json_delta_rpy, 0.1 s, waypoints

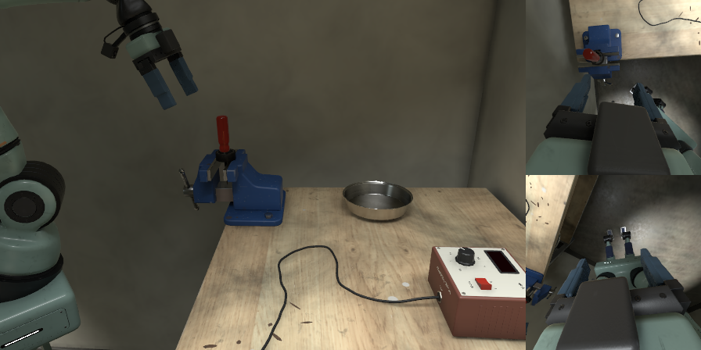R 297 5 304, 0 0 -100, 0 -100 0, 94. L 19 462 282, 25 29 -92, 52 -84 -12, 79. Camera 736 109 415, -74 57 -37, 62 78 -4

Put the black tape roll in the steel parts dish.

{"right": {"position": {"x": 0.1, "y": 0.0, "z": -0.1}}, "left": {"position": {"x": -5.8, "y": 11.3, "z": -22.1}, "rotation": {"roll": 3.7, "pitch": -7.4, "yaw": 10.5}}}
